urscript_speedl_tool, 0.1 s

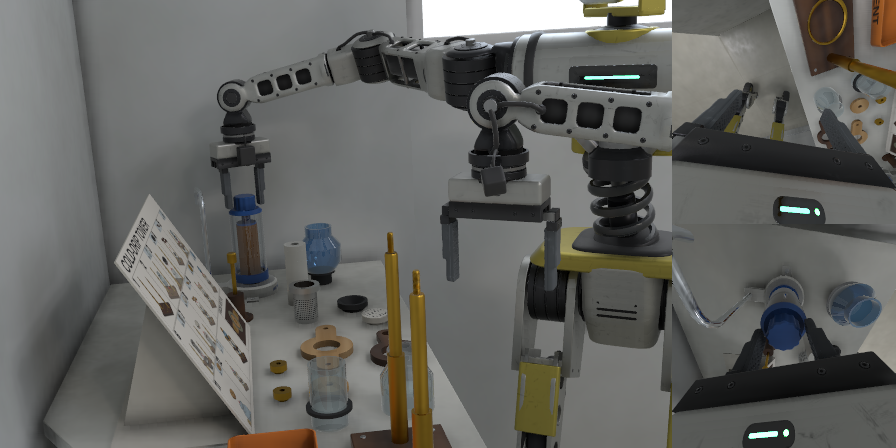R -206 355 1660, 0 100 0, 90 0 44, 56. L 179 319 977, 0 100 0, -89 0 46, 110. Base. Camera 1307, -2 24 97, 100 6 0

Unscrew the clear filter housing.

speedl(in_tool([0.000, 0.000, 0.000, 0.01, 0.00, 2.00]), a=5) # right
rq_move(125) # right
speedl(in_tool([0.000, 0.000, 0.000, 0.00, 0.00, 0.00]), a=5) # left
rq_move(0) # left
set_base([0.000, 0.000, 0.00])
